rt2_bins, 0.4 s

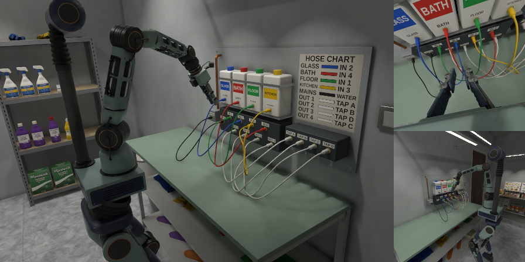R 581 102 399, 50 0 -86, -1 -100 -1, 23. Base. Camera -207 -1029 700, 49 81 -32, 85 -53 -6

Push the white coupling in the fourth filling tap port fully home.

0 128 128 128 128 128 128 213 128 79 128
